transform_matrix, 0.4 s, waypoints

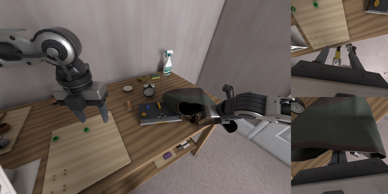R 460 -284 954, 58 1 -81, 1 -100 0, 2. L 343 163 1065, 0 0 -100, 0 -100 0, 61. Base. Head 0 38. Camera 126 0 1319, 79 0 -61, 0 -100 0
right matrix: 0.812 0.014 0.583 0.460 0.011 -1.000 0.009 -0.284 0.583 -0.001 -0.812 0.954; gripper: 0.002
left matrix: 1.000 0.003 0.001 0.343 0.003 -1.000 -0.001 0.163 0.001 0.001 -1.000 1.065; gripper: 0.061
base: 0.000 0.000 0.000
head: 0.002 0.661

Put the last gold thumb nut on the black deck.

right matrix: 0.803 0.106 0.586 0.566 0.088 -0.994 0.059 -0.281 0.589 0.005 -0.808 1.071; gripper: 0.000
left matrix: 1.000 0.004 0.002 0.344 0.004 -1.000 -0.002 0.163 0.002 0.002 -1.000 1.066
head: 0.004 0.662
